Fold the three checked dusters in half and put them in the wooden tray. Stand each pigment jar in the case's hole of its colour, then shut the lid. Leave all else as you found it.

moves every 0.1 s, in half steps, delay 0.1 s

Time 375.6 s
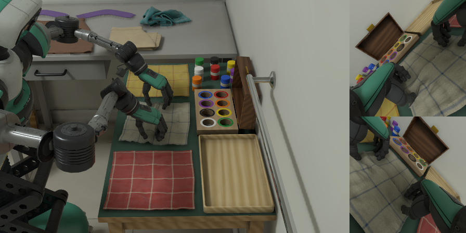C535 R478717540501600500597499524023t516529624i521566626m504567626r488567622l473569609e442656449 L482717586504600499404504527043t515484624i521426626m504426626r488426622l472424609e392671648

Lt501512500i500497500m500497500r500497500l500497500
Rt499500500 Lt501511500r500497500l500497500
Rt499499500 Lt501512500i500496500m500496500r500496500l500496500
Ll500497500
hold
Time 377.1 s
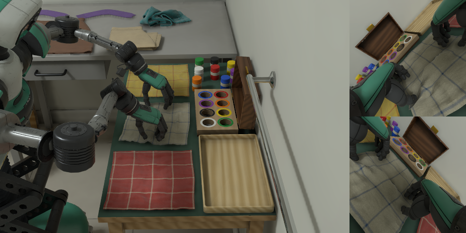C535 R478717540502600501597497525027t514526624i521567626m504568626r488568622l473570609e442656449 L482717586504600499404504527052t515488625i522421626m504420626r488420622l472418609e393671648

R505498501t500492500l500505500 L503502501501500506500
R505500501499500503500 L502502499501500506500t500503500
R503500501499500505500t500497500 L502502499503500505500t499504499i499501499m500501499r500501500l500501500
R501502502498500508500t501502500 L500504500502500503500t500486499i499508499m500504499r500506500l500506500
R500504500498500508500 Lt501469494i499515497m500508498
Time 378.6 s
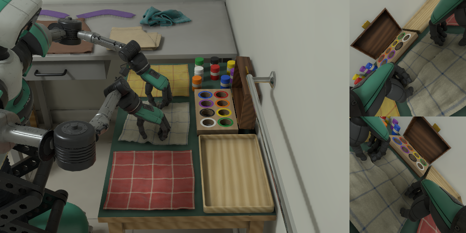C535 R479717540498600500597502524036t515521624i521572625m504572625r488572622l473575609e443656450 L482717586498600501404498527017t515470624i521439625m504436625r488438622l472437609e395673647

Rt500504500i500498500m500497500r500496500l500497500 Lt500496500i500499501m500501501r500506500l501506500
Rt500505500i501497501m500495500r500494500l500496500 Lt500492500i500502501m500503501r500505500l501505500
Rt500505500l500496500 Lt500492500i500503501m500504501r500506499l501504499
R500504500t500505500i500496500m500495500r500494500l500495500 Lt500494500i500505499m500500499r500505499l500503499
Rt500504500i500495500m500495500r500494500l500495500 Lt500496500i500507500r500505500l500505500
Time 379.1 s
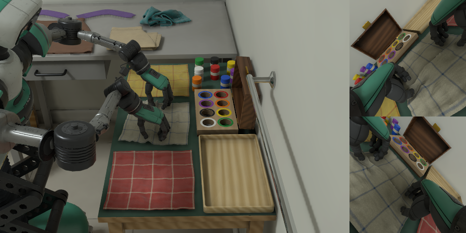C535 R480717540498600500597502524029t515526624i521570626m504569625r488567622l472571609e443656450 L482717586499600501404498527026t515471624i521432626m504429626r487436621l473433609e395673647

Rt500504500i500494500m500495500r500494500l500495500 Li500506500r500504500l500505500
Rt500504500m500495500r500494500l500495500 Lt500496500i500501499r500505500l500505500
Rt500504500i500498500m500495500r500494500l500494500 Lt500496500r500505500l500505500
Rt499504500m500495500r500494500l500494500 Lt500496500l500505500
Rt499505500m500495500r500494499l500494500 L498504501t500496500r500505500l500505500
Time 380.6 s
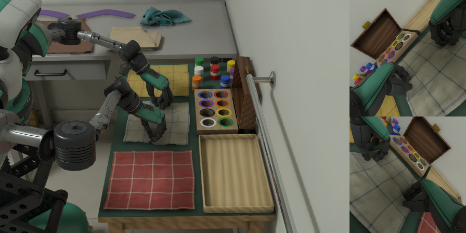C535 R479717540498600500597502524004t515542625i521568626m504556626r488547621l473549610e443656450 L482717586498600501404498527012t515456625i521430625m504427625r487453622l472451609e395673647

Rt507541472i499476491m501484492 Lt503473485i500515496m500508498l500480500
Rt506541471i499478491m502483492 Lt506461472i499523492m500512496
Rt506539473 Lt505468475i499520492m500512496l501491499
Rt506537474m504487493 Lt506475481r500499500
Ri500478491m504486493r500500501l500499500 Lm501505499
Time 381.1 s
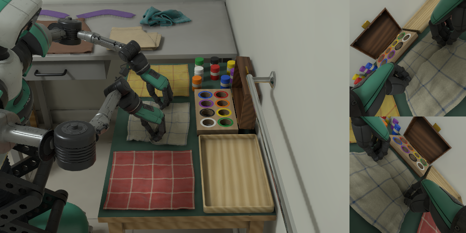C535 R479717540498600500597502524000t516550622i520563624m501552625r487553621l473556610e443656450 L482717586498600501404498527000t514438616i520435624m503435622r487433622l472432609e395673647

Rt506538474 Lt501515508i501500502m501500503r500505500l500505500
Rr500499500 Lr500505500
Li500501501m500501502r500505500l500505500
Rm502485492 Li500504500m500504500r500506500l500505500
Lt500502501i500505500m500505500r500505500l500505500
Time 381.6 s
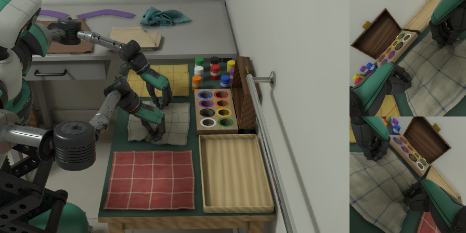C535 R479717540498600500597502524000t517550622i521563625m503552626r487552622l473555610e443656450 L482717586498600501404498527001t515452624i521436625m504436625r487440622l472438609e395673647

Rt505538473 Lr500506500l500505500
Li500506499m500505500r500506500l500505500
Rm499484491 Li500507499m500505500r500506500l500505500
R501502502 L498502501i500502499r500506500l500505500
R500498500 L498496501m500505500r500506500l501506500
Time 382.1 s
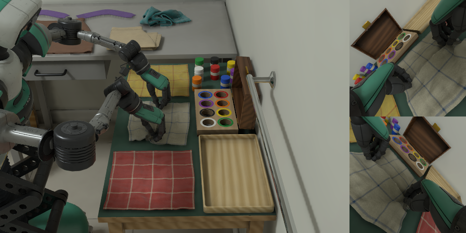C535 R479717540498600499597502524000t518550622i521563625m505552626r487552622l473555610e443656450 L482717586498600501404498527000t515453624i521440626m504443625r487449622l472446609e395673647

R500490500 L498490501m500505500l501506500
R500482500501500497500 L500482500499500498500m500505500
R500478500 L500478500i500499501m500506500
R499478498501500497500 L500476500499500498500i500499500m500506499
R499482498501500497500 L500480500501500497500t500493498i500502499m500503498r500497500l500497500
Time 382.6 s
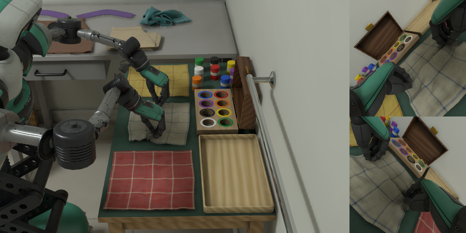C535 R479713540499600500597501524000t518550622i521563625m505553626r487552622l473555610e442654449 L482713586499600500404499527000t515455625i521439626m504449627r487453622l473451609e395671647

R500488500 L500488500t503474489i499513495m501507495
Lt503470485i499515495m501508495r500497500l500496500
Lt506462471i499523489m501513492
Lt505468477i499521491m500511494
Lt503480486i500516494m500507496
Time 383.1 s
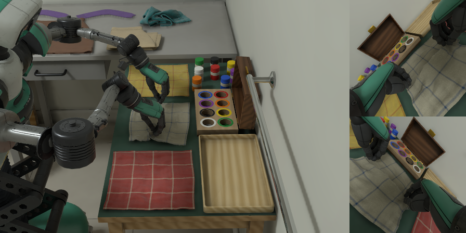C535 R479711540500600500597500524000t518550622i521563625m505553626r487552622l473555610e442653449 L482711586500600500404500527000t515444621i521439625m504453623r487450622l473447609e395671647

Lt503486490i500514495m501504499
R497502499500498500500t503530481i499479493m500488493r500501500 L497498499500498500500t503499497i498507498m500498501r500498500l500499500
R496506500500494500500t500511494i499485497m500495496r500502500l500502500 L493498500499494498500t501512503i500503501m499494502r500497500l500497500
R496510500t498488502i499495500m500506499r500508500l500505499 L492498498t499528507i500494503m498484504r500491500l499492500
R496512500t497488502i499492500m500503499r500503500l500503500 L492500498t499525507i501497503m498487504r500496500l500496500
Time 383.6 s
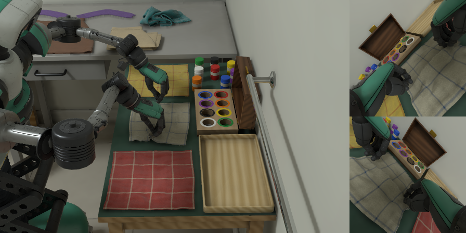C535 R479712540500600500596500527000t518548622i521562626m504552625r487555622l473556609e442654449 L481711586501600500403501525000t515442615i523446625m504457620r487446622l473444609e394671648

R496512500501500497500t496481502i499498499m500510500r500507500l500507500 L492500498t498528507i500491503m498484505r500492500l500493500
R494510501t498490501i500498500m500504500r500501500l500502500 L493500500499500498500t498521505i501495502r500498500l500498500
R494506501t499491500i500506500m500507500r500506500l500506500 L493500500t499513501i499493500m501490501r500493500l500492500
R494502501t500499500i500503500m500501500r500502500l500502500 L491500501t501504501i499498500m501496501r500498500l500497500
R496498500t501495500i500508500m500506500r500507500l500507500 L492500498t501507501i498493499m501492500r500493500l500492500
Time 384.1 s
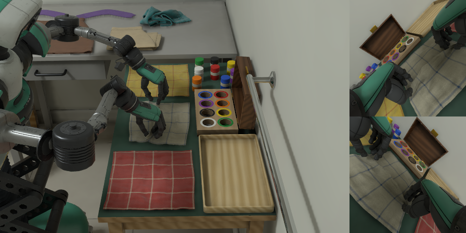C535 R478715540501600500596499527015t514531624i521561625m504562625r487562622l472563609e442655449 L479711586502600500403502525018t513470622i523437627m503438625r487438622l473435609e392670649

R496496500t501499500i500502500m500501500r500502500l500502500 L492500498t501502501i499498499m501498500r500497500l500498500
R496496500501500497500t500494500i500507500m500507500r500507500l500507500 L492498498499500498500t501506501i499493499m501493500r500492500l500493500
R493496500t500499500i500501500m500501500r500501500l500502500 L493498500t501502501i499498499m500498500r500497500l500498500
R493494500t500493500i500507500m500507500r500506500l500507500 L493500500t501507501i499493500m500493500r500493500l500493500
R496492500t500499500i500501500m500501500r500501500l500501500 L492500498t501501501i499499499m500498500r500498500l500498500
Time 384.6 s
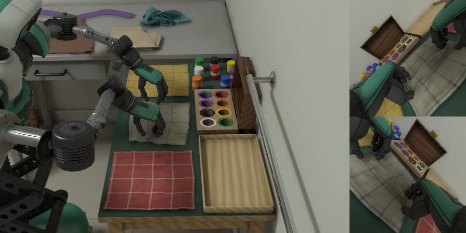C535 R476714540503600501596497527025t515527624i521567625m504567625r487567622l472570609e442655448 L478711585502600499403503525030t515476624i521431626m504431625r487431622l472429609e391668649

R496492500t500493500i500507500m500507500r500507500l500506500 L492500498501500497500t500506501i500494500m500493500r500493500l500493500
R496492500501500497500t500499500i500501500m500501500r500501500l500501500 L493500500t500501500i500499499m500499500r500499500l500498500
R494492501t500493500i500507500m500506500r500507500l500507500 L493500500t500506500i500493500m500494500r500494500l500493500
R494494501t500499500i500501500m500501500r500501500l500501500 L492498498t500501500i500499500m500499500r500500499l500499500
R496496500t500493500i500506500m500506500r500506500l500506500 L492498498499500498500t500506500i500494500m500494500r500494500l500494500
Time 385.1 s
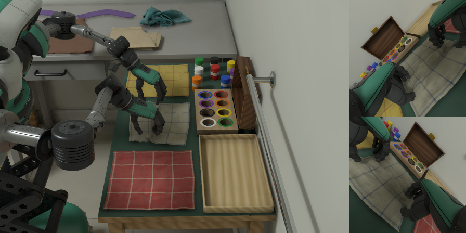C535 R475712541504600501596496527038t515520624i521574625m504573625r487574622l472576610e442654448 L476711585504600500403504525042t515482624i521424625m504425625r487424622l472422610e389667650

R496496500t500499500i500501500m500501500r500501500l500501500 L493498500t500501500i500499500m500499500r500499500l500499500
R496496500t500493500i500506500m500506500r500506500l500506500 L493500500t500507500i500494500m500494500r500493500l500494500
R494498501501500497500t500492500i500508500m500508500r500508500l501506500 L492500498t500506500i500494500m500494500r500494500l500495500
R494500501i500507500 L490500499
R493500500r500504500l500504500 L491500501499500498500
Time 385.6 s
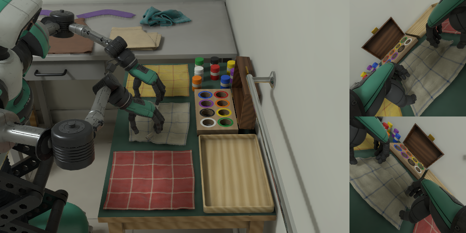C535 R474711541505600501596495527055t515512624i521582625m504582625r487583622l473584610e442654448 L474711584504600499403504525056t514489624i521417626m504417625r487417622l472415610e388666651

hold
L499498498
hold
hold
R499508498t500499500i500501500m500501500r500501500l500501500 L494508501t501501500l500499500
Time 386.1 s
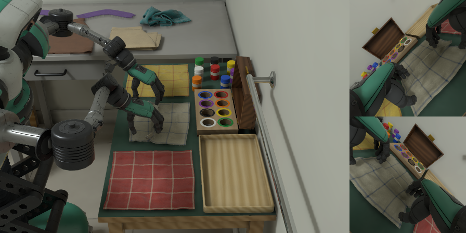C535 R473711541505600501596495527058t515510624i521583625m504584625r487584622l472586610e442654448 L473711584505600499403505525058t514489624i521417625m504417625r487416622l472414610e387665651

R497516499t500498500i500502500m500502500r500502500l500502500 L489518504t501502500i500498500m500498500r501498500l500498500
R497522499 L489522504
R498522501 L494522501t500502500r500498500
R497518499i500501500 L498520501
R499514498 L498514501
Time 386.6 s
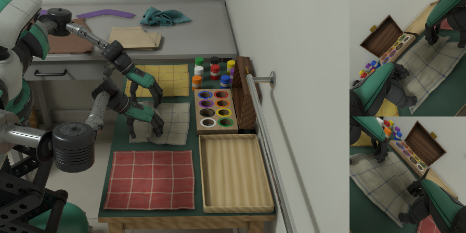C535 R473716541505600501596495527061t515509624i521585625m504585625r487585622l472588610e442656448 L471716585505600499403505525062t515491624i521415625m504415625r487414622l472412610e385665652

L498506501
hold
R496504500 L497504499
R491504501 L496504500
R486504499 L491504501
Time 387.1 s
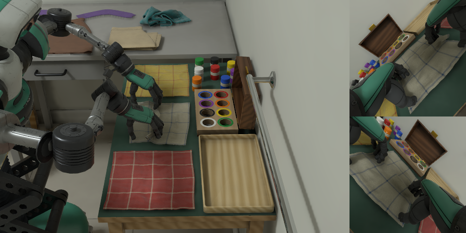C535 R472717541505600501596495527060t514510624i521585625m504585625r487585622l472588610e442656448 L471717585505600499403505525060t515490624i521415625m504415625r487414622l472412610e385665652

R479504500t501497500 L487504501
R475504501 L482504501t501504501
R472504500t502493500 L481504499t501506501
R472504500t502492500 L481504499t501509501
R470504501t502491500 L479504500t502510500
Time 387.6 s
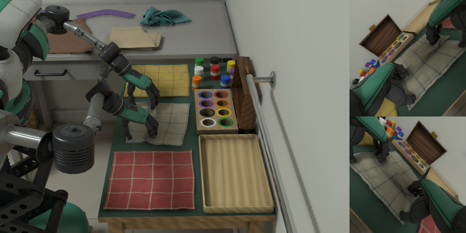C535 R467717541505600501596495527058t514513624i521585625m504585625r487585622l472588610e442656448 L468717585505600499403505525056t514486625i521415625m504415625r487414622l472412610e383662652

R470504501t502491500 L479504500t503511500
R470504501t502490500 L479504500t503511500
R472504500 L482504501t503510500
R474504499t502490500 L482506501t503510499
R479504500t502491500 L486506499
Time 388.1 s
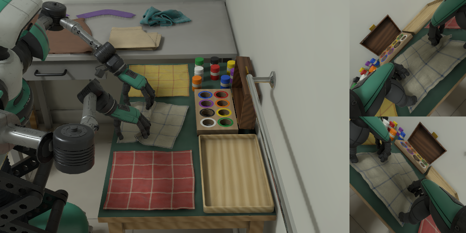C535 R461717541505600501596495527061t515510624i521585625m504585625r487585622l472588610e442657448 L464717585505600499403505525060t515490625i521415625m504415625r487414622l472412610e380658653

R484504500t502491500 L488506500t502510499
hold
hold
Rt502492500 L496504500
Lt502508500
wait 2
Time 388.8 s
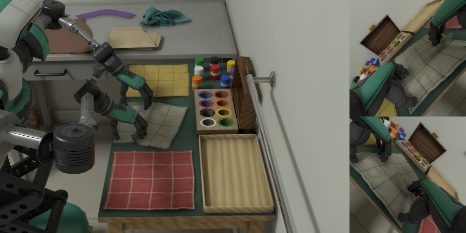C535 R460717540505600501596495527063t515507625i521585625m504585625r487585622l472588610e442657448 L462717585505600499403505525064t515494624i521415625m504415625r487414622l472412610e379658653

hold
Rt501497500i500499500r500498500l500499500 Lt502506500
R496502500t500507500i500496500m500498500r500495500l500494500 Lt502505500
R497496499t500515499i500492500m500496500
R503486501t501525497i500487499m500493499r500495500 Lt502505500
R511472498t501522496i500487498m500492499r500495500l500496499 Lt501499500i500502500m500501500r500504500l500503500
R517466497t501512498i500492499 Lt500491500i500505500m500503500r500506500l500506500
R523472496t500496500i500501500m500499500r500499500l501500500 Lt501484499i500508499m500505499
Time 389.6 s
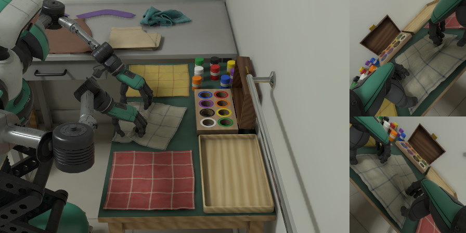C535 R461713540505600501596495527028t516531622i521571624m504578624r487578622l472580609e442655447 L462717585505600499403505525062t515493625i521416625m504415625r487416622l472414610e379657653

R533478497501500497500t499486503i500507501m500502501r500502500l500502500 Lt500499500i500498500m500499500r500497500l500496499
R544484495t499483503i500508501m500503501l500503500 Lt500501500
R552488493502500496500t499490502i500503501m500499501r500499500l500499500 Lt500504500
R554492494501500495500 Lt500504500
R554494494500500493500t500502500i500496500m500496500r500496500l500496500
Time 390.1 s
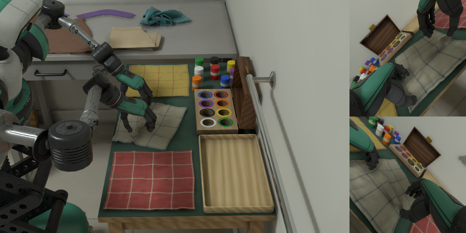C535 R471708539507600502596493527046t515517625i521577625m504578625r487578622l472581609e441653445 L462717585505600499403505525060t515490624i521415625m504415625r487414622l472412609e379657653

R554496494501500495500t500510499m500499500
R556502493501500495500t500503500i500498500m500498500l500499500 Lt501503500
R558508492501500495500t500506499i500497500m500498500r500497500l500497500
R555514491501500495500t501516496i500490498m500494499r500495500l500495500
R549518492t500501500i500496500m500496500l500496500
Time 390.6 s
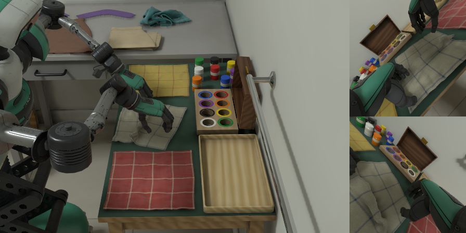C535 R486709537512599503596488527035t515523624i521573625m504574625r487574622l472576609e441654445 L462717585505600499403505525061t515491624i521415625m504415625r487414622l472412609e379657653

R536520495501500497500t500504500i500497500m500498500r500497500l500497500 Lt501504500
R521522500t501510497i500494499m500496499
R509522499t500498500i500500501m500499500
R503520501t500494501m500499500l500499500
R500514500t499489503i500505501 Lt500504500
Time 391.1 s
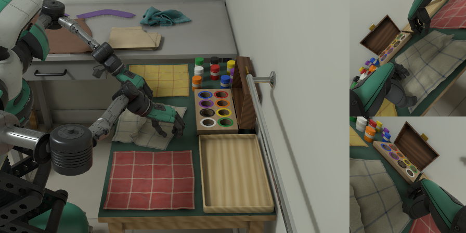C535 R493714537513599503595486527019t516533622i521566625m504569625r487570622l472572609e441656446 L462717585505600499403505525061t515491624i521415625m504415625r487414622l472412609e379657653

R500508500i500502500
hold
hold
hold
R500504500 Lt500505500
R500508500
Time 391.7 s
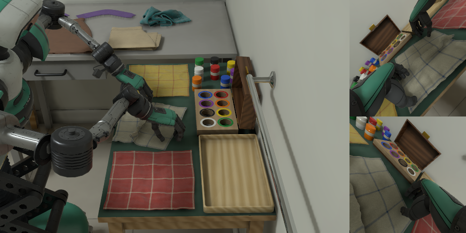C535 R493716537513599504595486527030t515524625i521569626m504569625r487570622l472572609e441657446 L462717585505600499403505525061t515491624i521415625m504415625r487414622l472412609e379657653

hold
R501506502
R504506502
R508506502
R514506504t501501500
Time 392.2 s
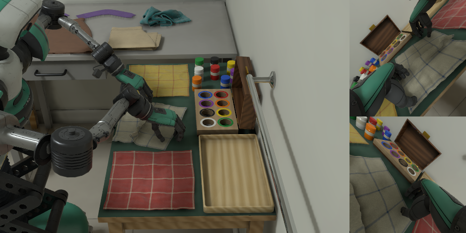C535 R493716537513599504595486527031t514523625i521569626m504569625r487570622l472572609e441657446 L462717585505600499403505525061t515491624i521415625m504415625r487414622l472412609e379657653

R518506503
R524506505t502505499
R526506505t502508499
R528506504t502510499
R526506505t501509499 Lt501506500
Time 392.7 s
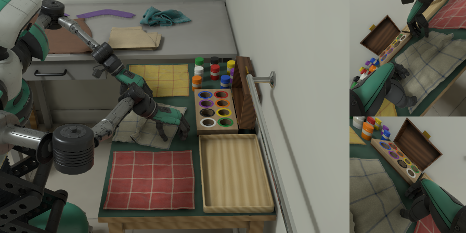C535 R498716538513599503595487527035t515519625i521569626m504569625r487570622l472572609e442657449 L462717585505600499403505525062t515491624i521415625m504415625r487414622l472412609e379657653

R526506505t501509499
R526506505t501509499
R525506506
R522504506
R518504503
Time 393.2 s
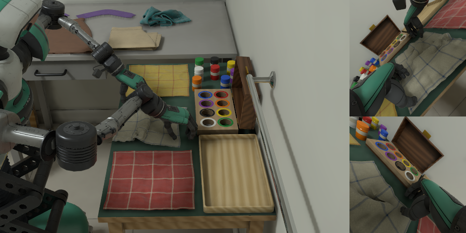C535 R504716540513599503595487527029t515525624i521569626m504569625r487570622l472572609e443658452 L462717585505600499403505525062t515492624i521415625m504415625r487414622l472412609e379657653

R514504504t500505499
Rt500503499
Rm500502501
Rt499499500
Rt499498500m500504502
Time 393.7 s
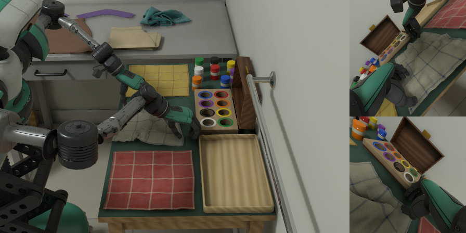C535 R506716540514599504595486527023t516529624i521569626m504566624r487570622l472572609e443658453 L462717585505600499403505525062t515492624i521415625m504415625r487414622l472412609e379657653

R501502502t499497500i500501500m500505502l500501500 Lt501505500
R500492500t499496500m500506501
R496484500t499495501m500507501r500501500 Lt501504500
R487478501
R477478500t500497501i500501500m500504501l500501500
R467486496m500499500
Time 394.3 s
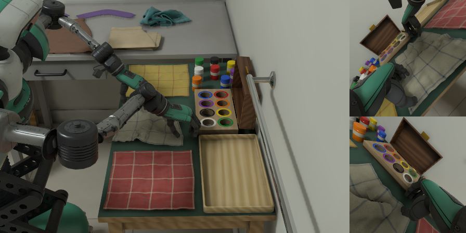C535 R504713540514599504595486527033t515524624i521570626m504573626r487571622l472573609e443656452 L462717585505600499403505525062t515492624i521415625m504415625r487414622l472412609e379657653

R463496496t500499500i500501500m500498499r500501500
R468508498
R478516499
R488522500
R493522500
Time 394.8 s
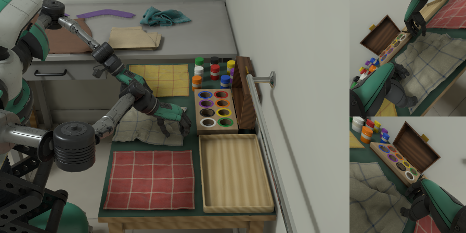C535 R497714539514599504595486527034t515523624i521571626m504571625r487572622l472573609e442657449 L462717585505600499403505525062t515492624i521415625m504415625r487414622l472412609e379657653

R498514501
hold
R504504500 Lt500503500
R509504499t501499500
R513504499
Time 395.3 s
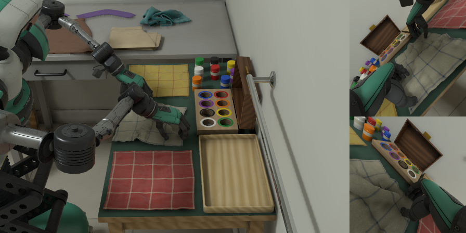C535 R497716539513599504595486527034t515522624i521571626m504571625r487572622l472573609e442657449 L462717585505600499403505525062t515492624i521415625m504415625r487414622l472412609e379657653

R519504501
R522506499t500503500
R522506499t500505500
R520506498t500508500
R518506499t499510499
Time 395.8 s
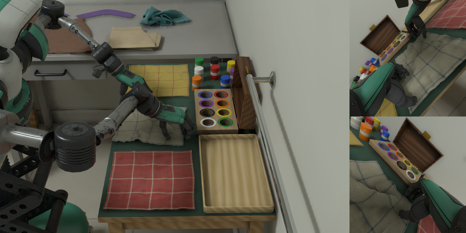C535 R501716539513599504595487527041t516516625i521571626m504571625r487572622l472573609e443657451 L462717585505600499403505525061t515491624i521415625m504415625r487414622l472412609e379657653

Rt499511499
Rt499512498 Lt500504500
hold
Rt499508499
hold
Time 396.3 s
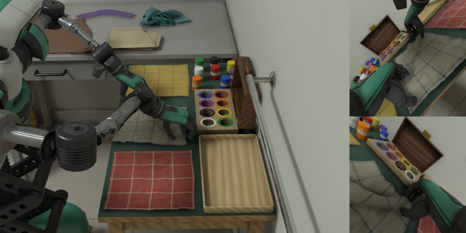C535 R502716539513599504595487527031t515525624i521571626m504571625r487572622l472573609e443658451 L462717585505600499403505525062t515492624i521415625m504415625r487414622l472412609e379657653

Rt499503500 Lt501504500
Rt499502500
Rt499500500i500501500l500501500
R502498499t499499500 L500500500
R502492499t499497500i500501500m500501500r500501500l500502500 L500492500
R500482500t500496500i500501500 L503482501
R496474500t501495500 L505472501t499500500
